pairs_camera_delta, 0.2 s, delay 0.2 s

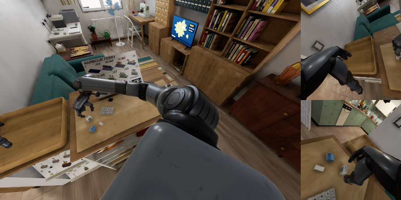R -417 82 662, -1 65 76, -71 53 -46, 28, tips 16 16 123, 26 77 125, 6 44 75, -13 40 66. L -519 121 347, 0 63 77, 85 41 -34, 96, tips 17 13 122, 29 -106 123, 6 -107 125, -18 -107 121. Base. Head -58 51. Camera 657, 0 -63 -78

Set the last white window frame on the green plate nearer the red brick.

R: position x=-14 y=+13 z=+5 rotation rx=+0.0 ry=-2.3 rz=-2.0 grip=+1 thumb thumb_x=+0 thumb_y=+0 thumb_z=+0 index index_x=+0 index_y=+0 index_z=+0 middle middle_x=+0 middle_y=+0 middle_z=+0 ring ring_x=+0 ring_y=+0 ring_z=+0 | L: position x=+1 y=-1 z=+0 rotation rx=+0.0 ry=+0.0 rz=+0.0 | base forward=+0 left=+0 turn_left=+0.0
